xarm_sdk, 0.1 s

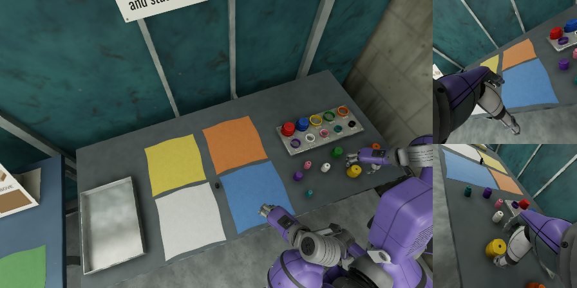R 409 -199 63, 0 0 -100, 93 38 0, 60, tips 15 9 124, 24 84 126, 6 84 125, -10 40 66. L 451 236 176, 0 0 -100, -100 0 0, 96, tips 15 12 123, 21 -106 124, 4 -106 125, -13 -107 122. Base. Camera 440 429 989, 41 -23 -88, -61 -79 -8
right.set_servo_cartesian([409.0, -198.9, 63.3, -179.8, 0.0, 112.0])
right.set_gripper_position(530)
right.move_thumb(15.1, 9.1, 124.5)
right.move_index(23.6, 84.2, 125.6)
right.move_middle(6.5, 83.8, 125.0)
right.move_ring(-9.8, 40.3, 66.1)
left.set_servo_cartesian([450.9, 236.1, 175.9, -179.9, -0.1, -90.0])
left.set_gripper_position(850)
left.move_thumb(15.0, 12.0, 123.1)
left.move_index(21.1, -105.7, 124.2)
left.move_middle(4.0, -106.2, 125.3)
left.move_ring(-12.6, -106.9, 121.5)
base.move(0.0, 0.0, 0.0)

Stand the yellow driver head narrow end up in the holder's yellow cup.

right.set_servo_cartesian([409.0, -198.9, 60.3, -179.7, 0.0, 112.0])
right.set_gripper_position(535)
right.move_thumb(15.2, 8.8, 124.5)
right.move_index(23.5, 84.7, 125.6)
right.move_middle(6.4, 83.1, 125.0)
right.move_ring(-9.9, 40.6, 65.7)
left.set_servo_cartesian([451.0, 236.1, 175.9, -179.9, -0.1, -90.0])
base.move(-0.2, -0.1, 0.0)
